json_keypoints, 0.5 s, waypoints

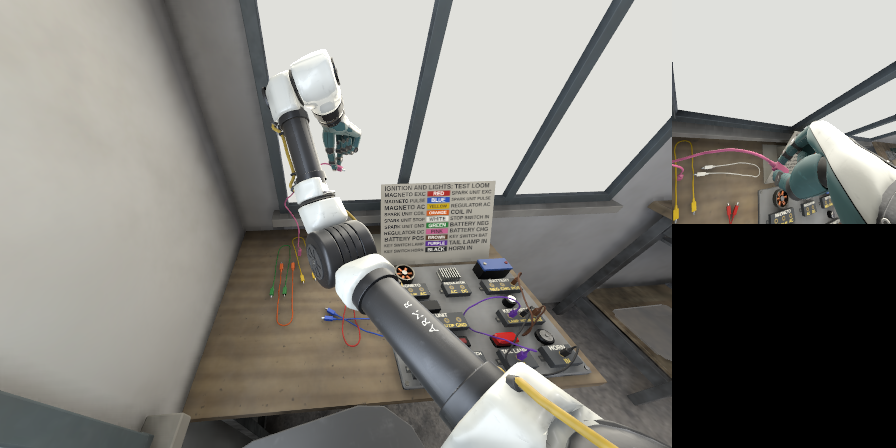R 622 -167 404, -6 2 -100, 73 -68 -5, 0, tips 15 37 124, 16 59 125, 7 45 63, -10 43 56, -22 42 51. Base. Camera 87 -24 664, 74 -20 -64, -25 -97 1
{"arm": {"points": [629.6, -168.7, 523.7, 615.0, -159.9, 404.5, 629.9, -173.8, 403.3], "thumb": [15.1, 36.6, 123.8], "index": [16.0, 58.7, 125.4], "middle": [6.9, 45.2, 62.5], "ring": [-9.8, 43.0, 56.2], "little": [-21.7, 41.8, 50.7]}, "base": [0.0, 0.0, 0.000]}

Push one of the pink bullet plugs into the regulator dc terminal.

{"arm": {"points": [632.8, -166.3, 535.8, 618.7, -157.5, 416.5, 633.8, -170.6, 415.4], "thumb": [16.2, 46.8, 120.6], "index": [17.5, 48.4, 122.1], "middle": [6.9, 45.2, 63.3], "ring": [-9.9, 42.9, 56.0], "little": [-21.3, 41.9, 50.6]}, "base": [-0.1, -0.1, 0.000]}
